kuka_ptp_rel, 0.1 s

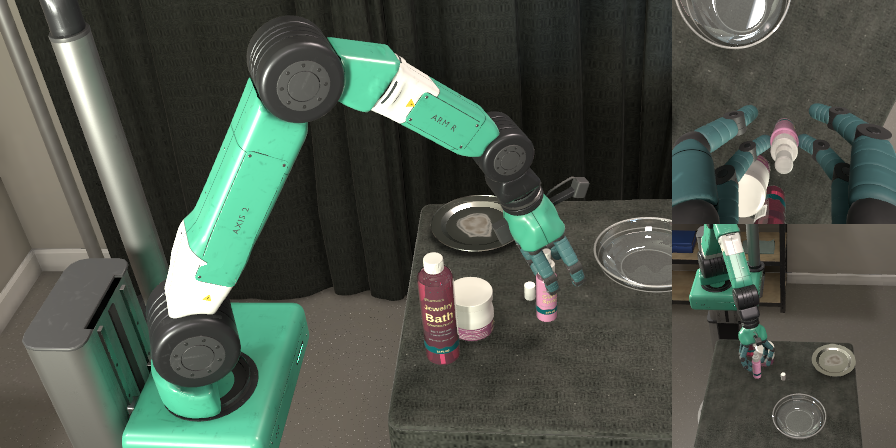R joints -24 26 107 0 29 90, 538 216 128, 28 13 -95, 41 -91 0, 50, tips 18 -33 146, 18 33 146, -18 21 148, -18 -21 148. Torso joints 901. Camera 521 -832 1001, -22 78 -58, 97 17 -15

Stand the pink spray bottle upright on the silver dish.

PTP_REL {A1 -2.56, A2 0.17, A3 -0.59, A4 0.00, A5 0.41, A6 -0.03}
GRIP(50.0)
